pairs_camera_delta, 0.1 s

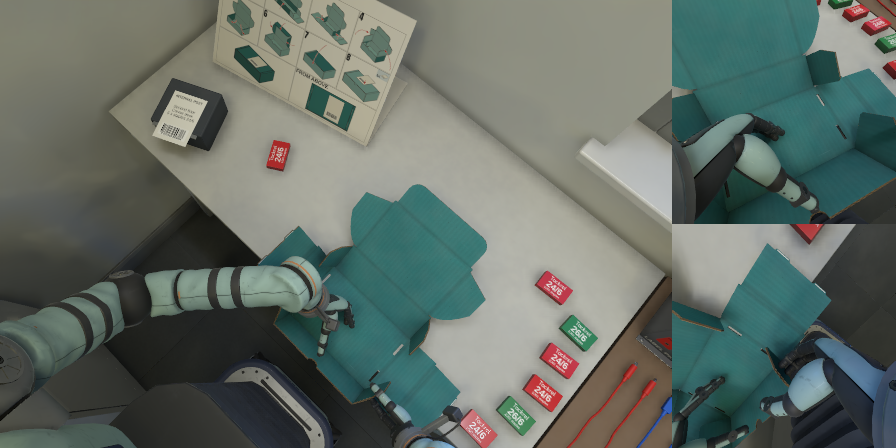R 73 308 933, -58 -62 53, 13 57 81, 44, tips 13 11 104, 18 68 105, 4 68 105. L 0 216 992, 2 88 48, -56 41 -72, 81, tips 12 10 103, 18 -87 105, 3 -90 105. Base. Camera 1058, 1 -29 -96

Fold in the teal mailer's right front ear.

R: position x=-23 y=-24 z=+8 rotation rx=-2.2 ry=+0.1 rz=-6.7 grip=+1 thumb thumb_x=+0 thumb_y=+0 thumb_z=+0 index index_x=-1 index_y=+0 index_z=+0 middle middle_x=+0 middle_y=+1 middle_z=+0 | L: position x=-1 y=+1 z=+7 rotation rx=-1.0 ry=-0.8 rz=+0.2 thumb thumb_x=+0 thumb_y=+0 thumb_z=+0 index index_x=+0 index_y=-1 index_z=-1 middle middle_x=-5 middle_y=-24 middle_z=-9 | base forward=+0 left=+0 turn_left=+0.0
